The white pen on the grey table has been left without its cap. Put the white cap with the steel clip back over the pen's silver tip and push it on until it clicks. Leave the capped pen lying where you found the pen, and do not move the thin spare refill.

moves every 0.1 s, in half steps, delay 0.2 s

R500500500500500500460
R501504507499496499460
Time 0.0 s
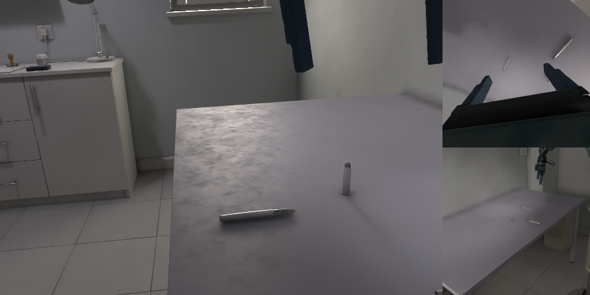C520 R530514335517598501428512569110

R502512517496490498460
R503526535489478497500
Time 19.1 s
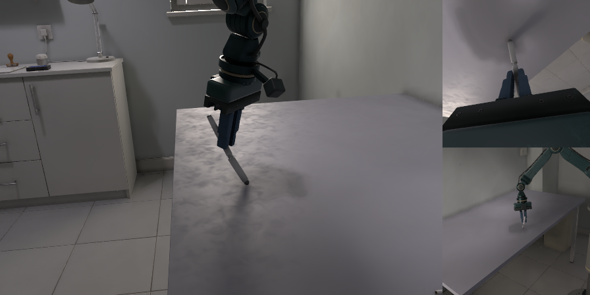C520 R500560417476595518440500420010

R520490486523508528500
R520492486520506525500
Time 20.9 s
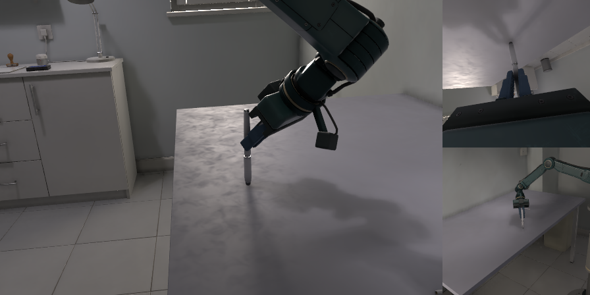C520 R509558410447570548433500425010

hold
hold
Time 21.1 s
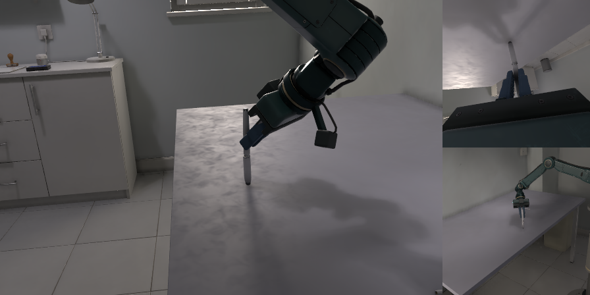C520 R509557410447570547433500425010

R500502500
R500504500
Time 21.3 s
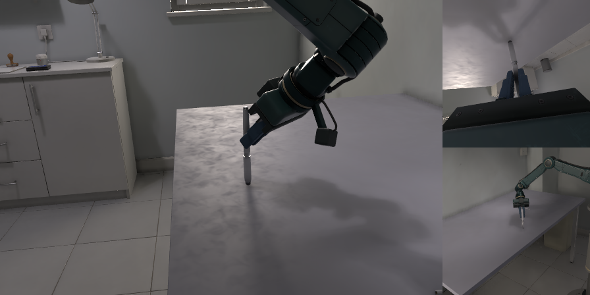C520 R509557410447570547433500425010

R499508499
R500510497
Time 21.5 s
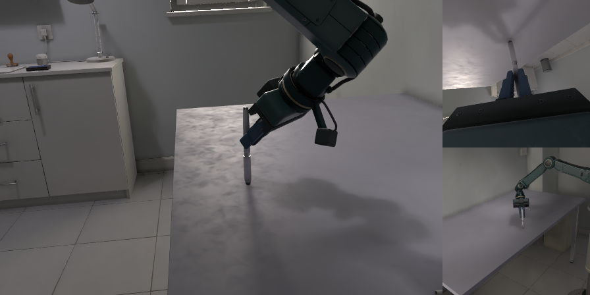C520 R509557410447570547434500425010

R500512497
R500510500
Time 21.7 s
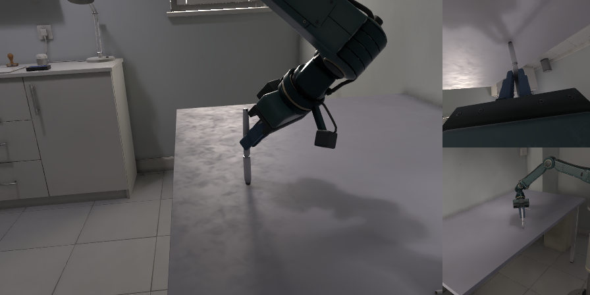C520 R509558410447570547434500425010

R500510500
hold
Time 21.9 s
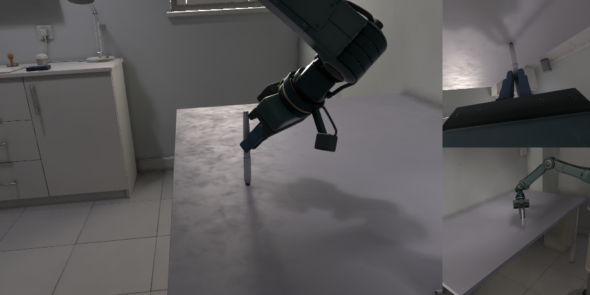C520 R509559410447570548434500425010

hold
hold
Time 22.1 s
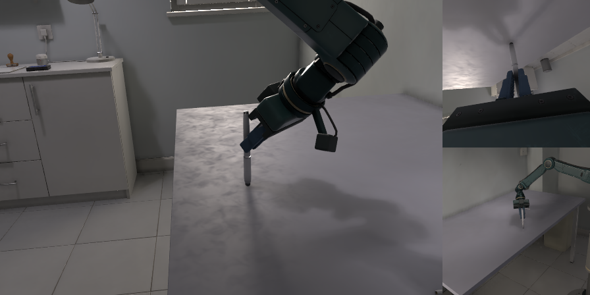C520 R509559410447570548434500425010

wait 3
R499506501
R499502501
R499494501
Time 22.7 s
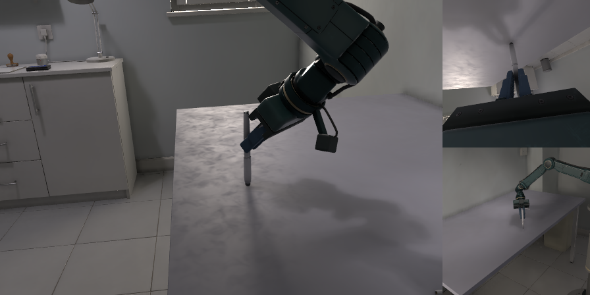C520 R509559410447570548434501425010

R500486500
R500484500
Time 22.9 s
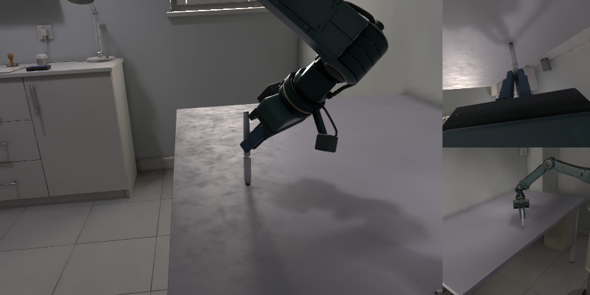C520 R509559410447570548433500425010

R500488500
R500494500
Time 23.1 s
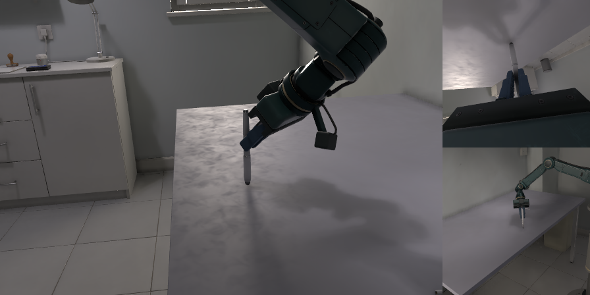C520 R509557410447570547433500425010

hold
hold
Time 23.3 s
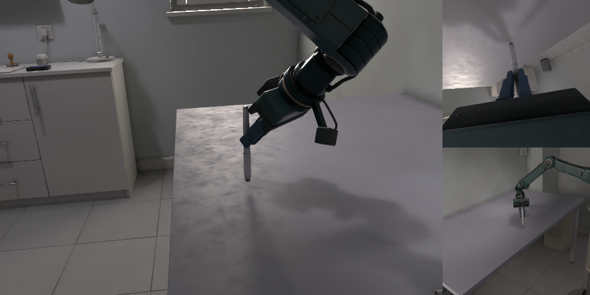C520 R509556410447571547433500425010

hold
R500492500500502500500
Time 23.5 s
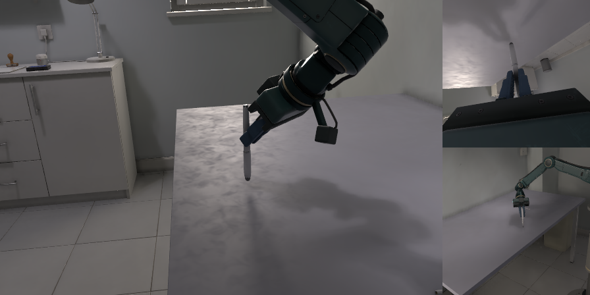C520 R509556410447571547433500425010

R500484500500506500500
R500474500501518501500
R500470497501532499500
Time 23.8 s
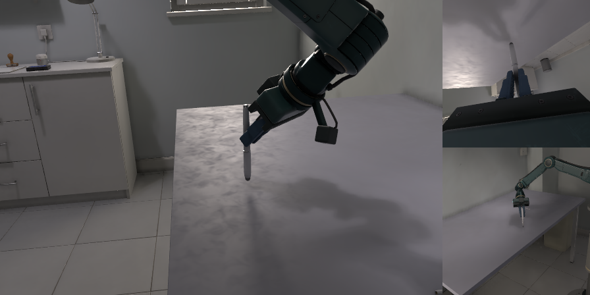C520 R509555410447570548433500426010

R503476492499544493500
R506486486496548487500
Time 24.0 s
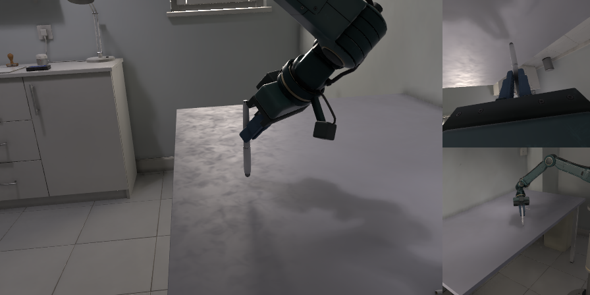C520 R509553410451570552428500431010

R506496480491546476500
R505506470483542461500
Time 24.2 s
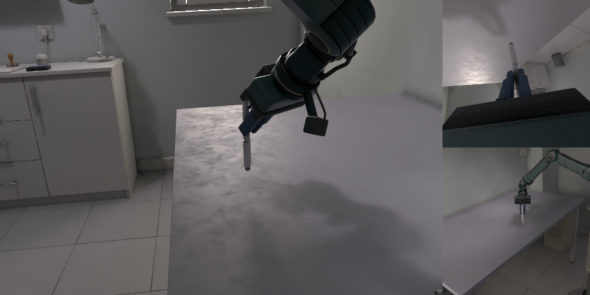C520 R509550409461571558418502443010

R504514461475534450500
R503520453466520441500
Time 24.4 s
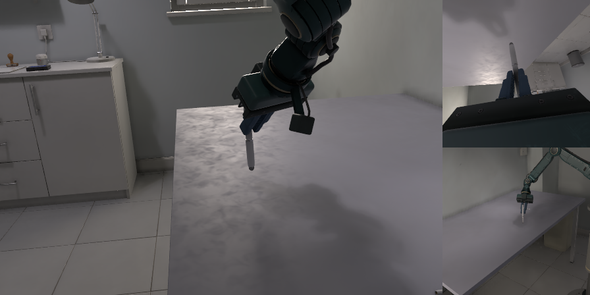C520 R510550407478576561410508457010

R503520451458506435500
R501522452452492435500
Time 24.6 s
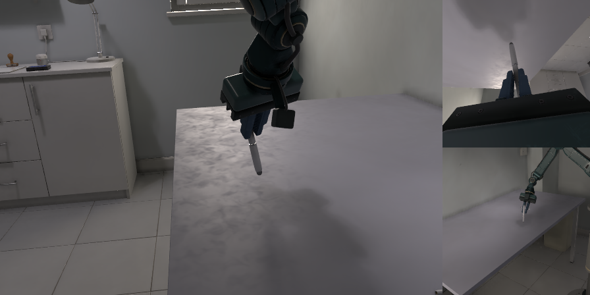C520 R510552403498584555409521465010

R503524453452482438500
R503526459451472442500
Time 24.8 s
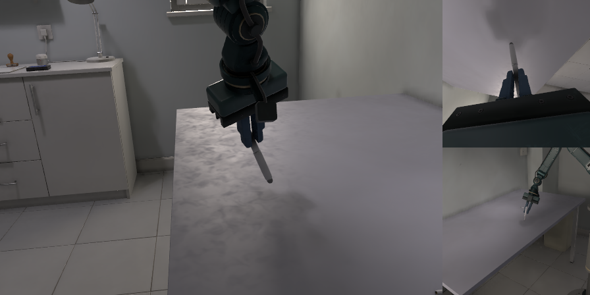C520 R510554398518589542415535462010

R504526463449466446500
R502528468448462450500
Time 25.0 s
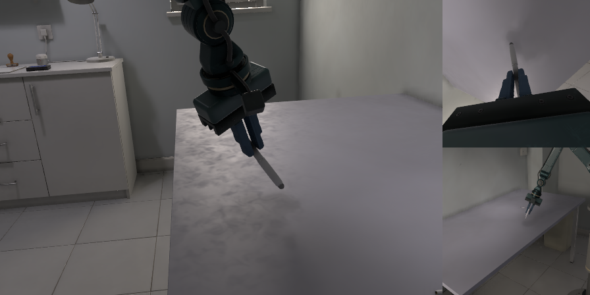C520 R511557393534589529426545449010

R502530470448458456500
R499532473446454460500
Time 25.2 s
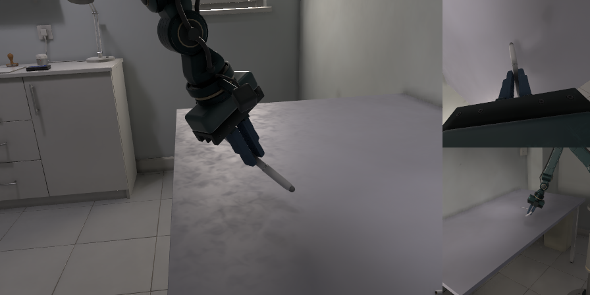C520 R511559389547586518442546433010

R501532475446452463500
R501534477447450464500
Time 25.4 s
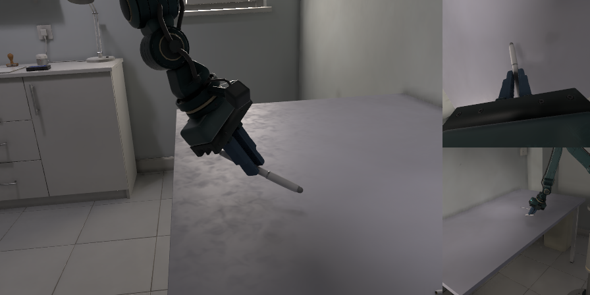C520 R511562386557581511460540418010

R499534482453454470500
R496534487460460478500
